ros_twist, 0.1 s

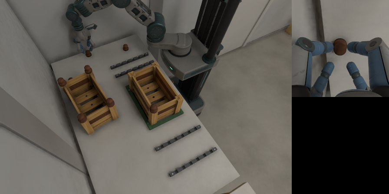R 611 -291 70, 0 0 -100, 70 71 0, 47, tips 0 -33 157, 32 0 158, 0 33 158, -33 0 158. Base. Camera 683 710 979, -24 -45 -86, -89 46 1

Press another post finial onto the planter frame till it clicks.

twist: {linear: {x: 0.000, y: 0.000, z: 0.000}, angular: {x: 0.00, y: 0.00, z: 0.00}}
gripper: {position: 0.047}
thumb: {thumb_x: 0.000, thumb_y: 0.000, thumb_z: 0.000}
index: {index_x: 0.000, index_y: 0.000, index_z: 0.000}
middle: {middle_x: 0.000, middle_y: 0.000, middle_z: 0.000}
ring: {ring_x: 0.000, ring_y: 0.000, ring_z: 0.000}
cmd_vel: {linear: {x: 0.000, y: 0.000}, angular: {z: 0.00}}
